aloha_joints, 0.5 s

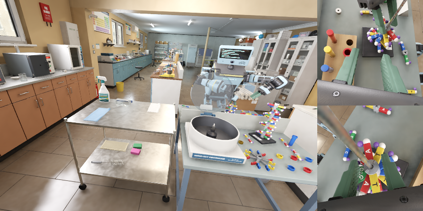R joints 120 27 -96 81 -48 75 -83, 501 -34 146, -42 53 -74, 78 63 0, 36. L joints 129 36 -92 82 -48 70 -59, 569 89 250, -12 -66 -74, -99 16 1, 36. Torso joints 349. Base. Camera 1831 -689 618, -91 -7 -40, -11 99 6
[2.256, 0.634, -1.604, 1.428, -0.846, 1.222, -1.026, 0.33, 2.096, 0.463, -1.668, 1.409, -0.831, 1.308, -1.443, 0.33, 0.349, 0.000, 0.000, 0.000]

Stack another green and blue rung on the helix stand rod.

[2.327, 0.806, -1.792, 1.996, -1.202, 0.746, -0.375, 0.33, 2.138, 0.588, -1.619, 1.449, -0.785, 1.391, -1.438, 0.33, 0.350, 0.000, 0.000, 0.000]
